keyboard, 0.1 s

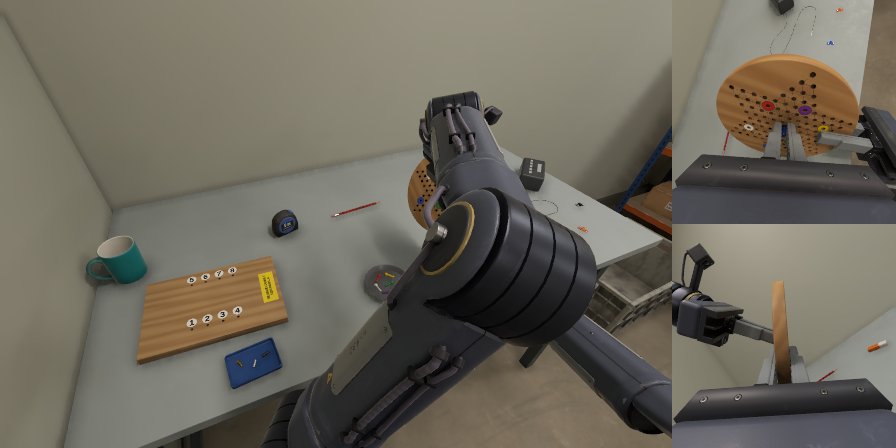R 276 411 535, -41 -32 85, 64 57 52, 15. L 240 370 578, 29 83 48, 49 30 -82, 7. Camera 1423, 0 64 77, 100 0 0

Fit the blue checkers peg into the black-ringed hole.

R> x15 L> a2 r2 s2 x7
